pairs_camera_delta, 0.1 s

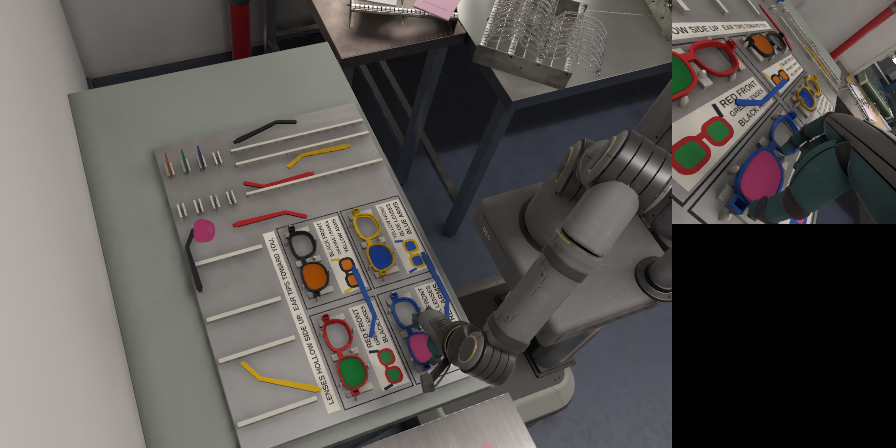R 152 202 1122, -5 52 85, -35 -81 47, 38, tips 12 4 105, 12 74 105, 5 36 62. Base. Camera 1088, 9 -52 -85

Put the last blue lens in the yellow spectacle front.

position x=+1 y=-7 z=-12 grip=+1 thumb thumb_x=+0 thumb_y=+0 thumb_z=+0 index index_x=+0 index_y=+0 index_z=+0 middle middle_x=+0 middle_y=+0 middle_z=+0 | base forward=+0 left=+0 turn_left=+0.0
